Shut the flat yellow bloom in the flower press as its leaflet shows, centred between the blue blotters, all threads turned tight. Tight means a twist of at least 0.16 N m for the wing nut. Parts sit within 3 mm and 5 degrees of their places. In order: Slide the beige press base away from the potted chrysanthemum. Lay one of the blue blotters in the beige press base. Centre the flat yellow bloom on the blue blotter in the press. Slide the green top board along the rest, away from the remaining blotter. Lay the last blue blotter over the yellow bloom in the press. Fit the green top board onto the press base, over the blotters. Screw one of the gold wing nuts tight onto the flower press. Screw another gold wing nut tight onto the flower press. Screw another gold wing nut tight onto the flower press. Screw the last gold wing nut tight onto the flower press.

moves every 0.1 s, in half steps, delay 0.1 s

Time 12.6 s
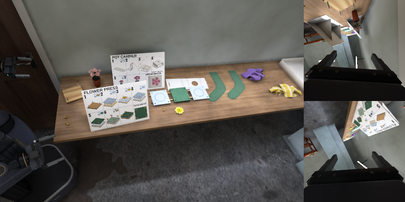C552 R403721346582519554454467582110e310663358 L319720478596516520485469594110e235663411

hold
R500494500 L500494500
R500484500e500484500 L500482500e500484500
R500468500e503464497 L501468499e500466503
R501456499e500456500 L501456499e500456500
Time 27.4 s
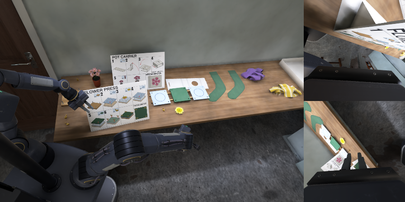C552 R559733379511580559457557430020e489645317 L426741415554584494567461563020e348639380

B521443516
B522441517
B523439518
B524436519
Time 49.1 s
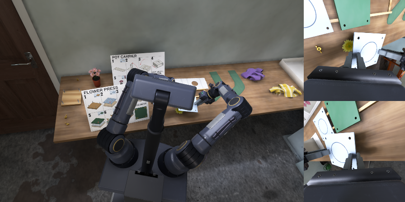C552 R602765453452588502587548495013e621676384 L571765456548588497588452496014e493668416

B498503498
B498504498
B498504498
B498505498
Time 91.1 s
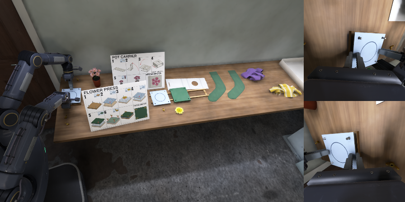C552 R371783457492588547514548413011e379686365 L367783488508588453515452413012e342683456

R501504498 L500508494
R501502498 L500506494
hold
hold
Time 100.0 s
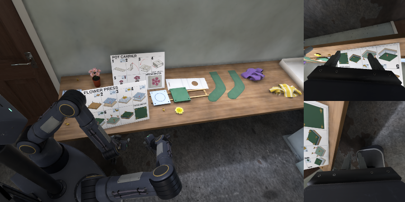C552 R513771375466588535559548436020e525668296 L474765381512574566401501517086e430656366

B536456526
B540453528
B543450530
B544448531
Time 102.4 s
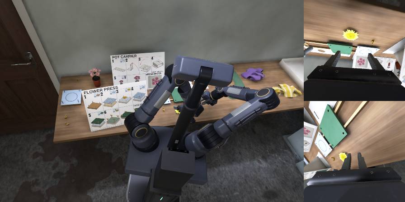C552 R610771461454588516582548469020e656668395 L573765448481574564404500471086e540656415

hold
hold
hold
L504512499
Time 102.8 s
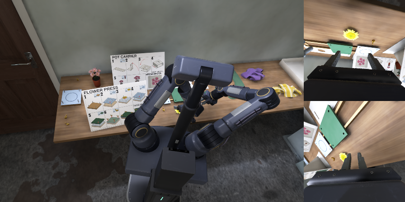C552 R610770461455588516582548469020e656668395 L573765448481574564404501471086e540656415

L510528496
L516544497500502500500
L518554497
L514544498500502500500
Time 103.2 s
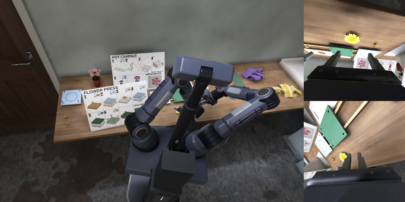C552 R610771461454588516582548469020e657668395 L575770448481574564404500471086e545661416

L508526499500502500500
L502512498
hold
hold
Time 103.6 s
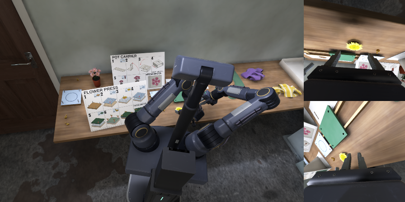C552 R610771461454588516582548469020e656668395 L578778448481574564404500472086e550666416

R498498498
L498500500
L497506507
L495516515500500500497
L492526524
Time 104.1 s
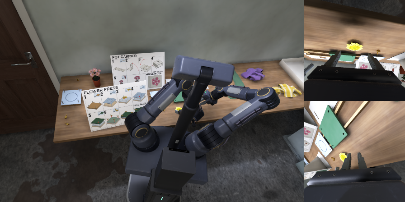C552 R610771461454588516582548469020e656668395 L578778449482574564404500472086e550667417

L489532528
L490528524
L491522518
L495512509502500500497
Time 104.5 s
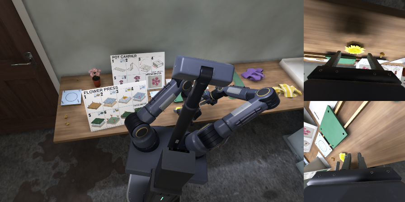C552 R610771461454588516582548469020e656668395 L576785455481575564404500472083e552671420

L497504505
L498500500500500500497
hold
hold
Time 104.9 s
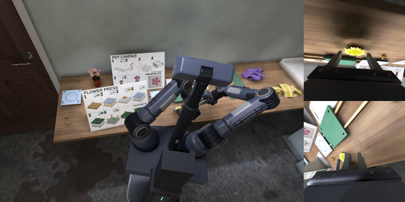C552 R610771461454588516582548469020e656668395 L576787456481574564404500472077e552673421

L498498498500502500497
hold
L498498498500500500497
hold
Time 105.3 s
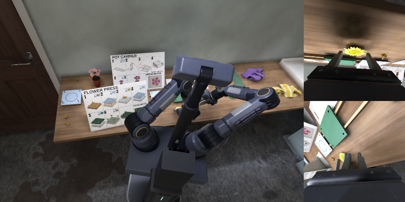C552 R610771461454588516582548469020e656668395 L575787456482574564404500473074e552673421

L500498498500500498497
hold
L498500498502500500497
hold
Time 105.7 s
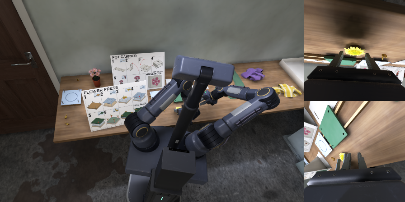C552 R610771461454588516582548469020e656668395 L576787456482575564404500473068e552672421

hold
hold
L498492498
L496484499500498498497
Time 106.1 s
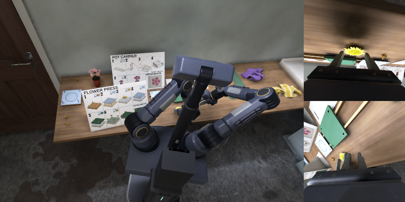C552 R610771461454588516582548469020e656668395 L576786456482574565404500473066e552673421

L491470506501494494496
L484454513502488489509
L468442528506476479497
L455434543508462466500
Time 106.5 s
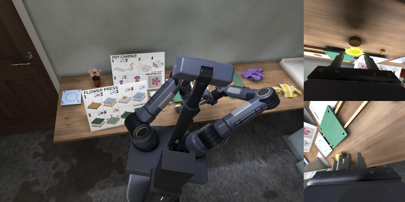C552 R610771461454588516582548469020e656668395 L573779458482574564406506466064e548667421

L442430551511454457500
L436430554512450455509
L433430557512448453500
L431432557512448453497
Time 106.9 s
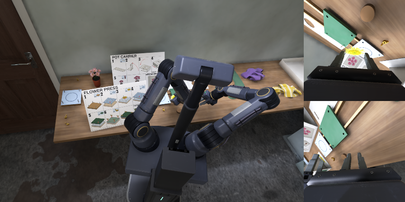C552 R610771461454588516582548469020e657668395 L561764470483575565430538439063e532655422

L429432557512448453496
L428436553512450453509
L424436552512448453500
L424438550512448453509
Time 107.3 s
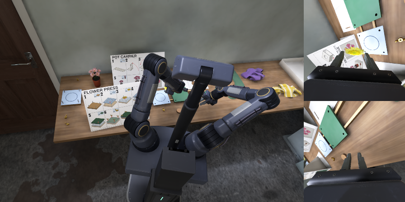C552 R610771461454588516582548469020e657668395 L545749483485575565477561424063e513646420

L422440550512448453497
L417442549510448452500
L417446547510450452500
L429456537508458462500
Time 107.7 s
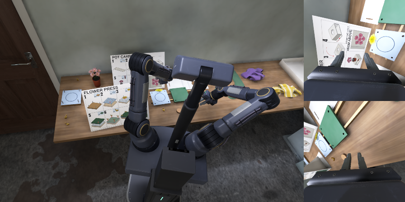C552 R610771461454588516582548469020e657668395 L528737494487575565531565431063e496641415

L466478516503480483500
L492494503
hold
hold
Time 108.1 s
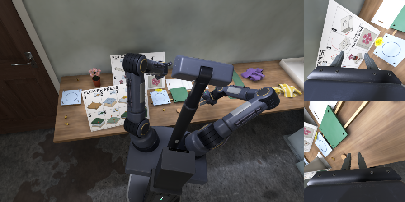C552 R610771461454588516582548469020e657668395 L522733498487575565548562438061e490640412

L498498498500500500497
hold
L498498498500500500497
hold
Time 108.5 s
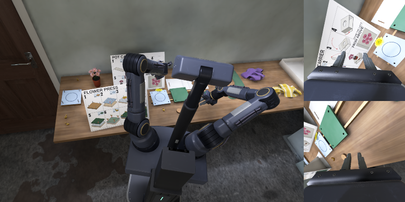C552 R610771461454588516582548469020e657668395 L521732498487575565548562438052e490640412

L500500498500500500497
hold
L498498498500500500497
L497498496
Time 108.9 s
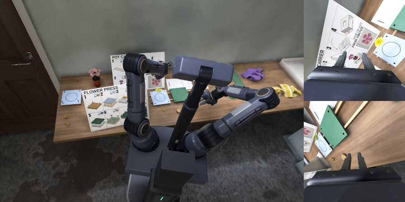C552 R610771461454588516582548469020e657668395 L522733498487575565548562438046e490640412

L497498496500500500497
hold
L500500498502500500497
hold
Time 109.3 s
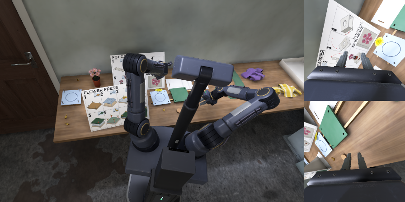C552 R610771461454588516582548469020e657668395 L521732498487575565548562438040e490640412

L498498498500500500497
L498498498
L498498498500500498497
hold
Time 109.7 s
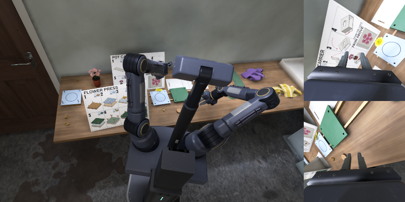C552 R610771461454588516582548469020e657668395 L521733498487575565548562438034e490640412

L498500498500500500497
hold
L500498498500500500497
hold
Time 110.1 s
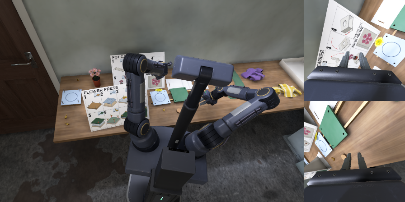C552 R610771461454588516582548469020e657668395 L521733498487575565548562438028e490640412

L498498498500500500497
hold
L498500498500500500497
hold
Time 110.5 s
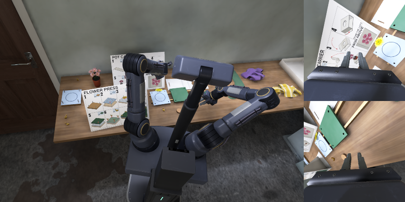C552 R610771461454588516582548469020e657668395 L521732498487575565548562438022e490640412

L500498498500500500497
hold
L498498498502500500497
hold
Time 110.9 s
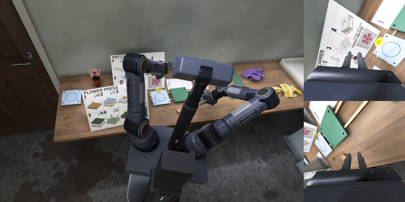C552 R610771461454588516582548469020e657668395 L522732498487575565548562438016e490640412

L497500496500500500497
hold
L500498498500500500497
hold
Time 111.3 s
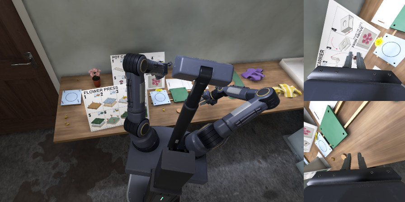C552 R610771461454588516582548469020e657668395 L521733498487575565548562438010e490640412

L498498498500500500497
L498500498
L500500498500502500540
L506504501497508505540
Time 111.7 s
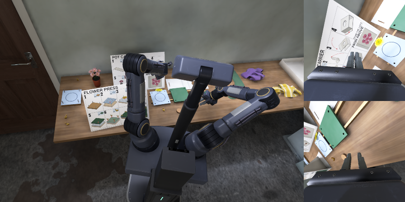C552 R610771461454588516582548469020e657668395 L522733498487575565548562438003e490640412

L513510504492516514540
L522524508484532523540
L528538509477546532540
L528550509474558537540
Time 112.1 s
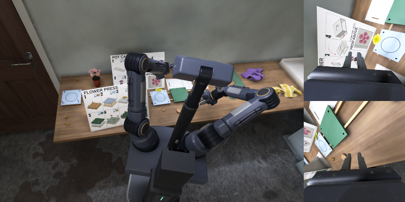C552 R610771461455588516582548469020e657668395 L525737499488579560527561425023e491642416

L526558508474564537540
L521564506472566537540
L519566503472568535527
L519566503473570531500
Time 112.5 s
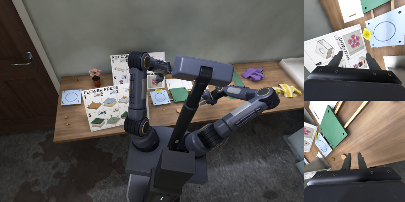C552 R610771461455588516582548469020e657668395 L531750501490587548472543414081e494649427

L516566501475574529500
L514566502476574525500
L514566502476574523500
L512562500477570520500
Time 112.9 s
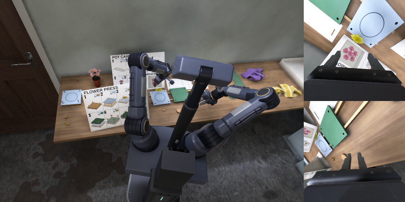C552 R610771461455588516582548469020e657668395 L535765502493594534423517438086e493660440

L512556500480564516500
L508540499486546511500
L504524497491528506500
L502510498496516503500
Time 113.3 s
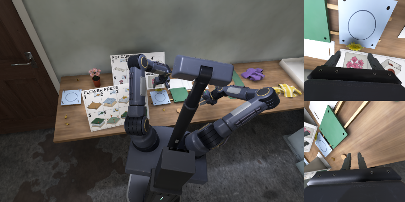C552 R610771461455588516582548469020e657668395 L538776502495597523404501473086e492671448

hold
L500498498500500500500
hold
L498500498
L496510501
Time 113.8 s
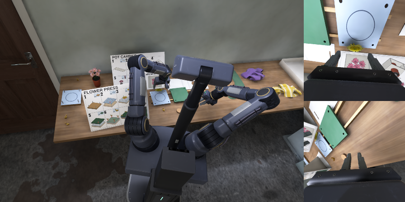C552 R610771461454588516582548469020e657668395 L538777502495597522403500477086e492673449

L494520503500500500497
L495530507
L493536507
L495534505500498500500
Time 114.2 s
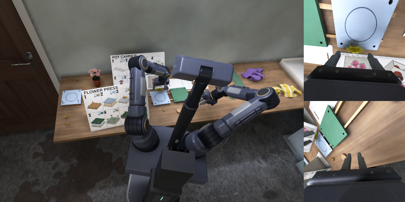C552 R610771461454588516582548469020e657668395 L537783504495597522403500477086e493675451

L497524505
L498514502500500500497
L496508501
L498504498500500500497
